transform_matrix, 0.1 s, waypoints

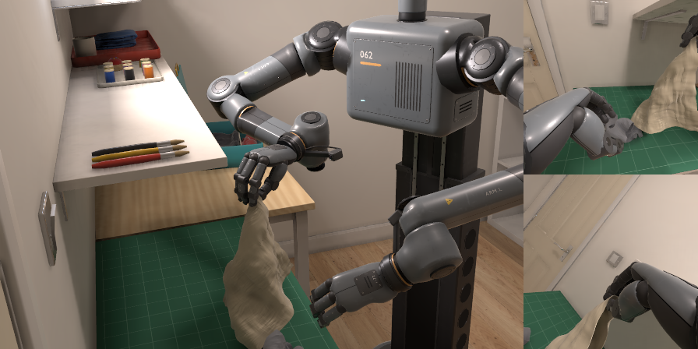R 548 -28 1093, 62 3 -78, 78 0 62, 0, tips 15 46 120, 24 54 123, 6 56 124, -13 52 121. L 559 181 956, -18 -60 -78, -94 33 -4, 40, tips 17 -18 124, 26 -75 125, 6 -75 125, -15 -75 121. Base. Camera 1253 767 1581, -63 -68 -38, -72 69 -6
right matrix: -0.016 0.784 0.620 0.548 0.999 -0.005 0.032 -0.028 0.028 0.620 -0.784 1.093; gripper: 0.000; thumb: 0.015 0.046 0.120; index: 0.024 0.054 0.123; middle: 0.006 0.056 0.124; ring: -0.013 0.052 0.121
left matrix: -0.282 -0.942 -0.183 0.559 -0.727 0.334 -0.600 0.181 0.626 -0.036 -0.779 0.956; gripper: 0.040; thumb: 0.017 -0.018 0.124; index: 0.026 -0.075 0.125; middle: 0.006 -0.075 0.125; ring: -0.015 -0.075 0.121
base: 0.000 0.000 0.000

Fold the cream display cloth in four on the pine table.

right matrix: -0.086 0.790 0.608 0.547 0.996 0.070 0.050 -0.017 -0.003 0.610 -0.793 1.137; thumb: 0.020 0.062 0.112; index: 0.023 0.043 0.119; middle: 0.006 0.051 0.122
left matrix: -0.278 -0.936 -0.216 0.559 -0.662 0.350 -0.663 0.185 0.696 -0.041 -0.716 0.961; gripper: 0.042; thumb: 0.017 -0.019 0.124
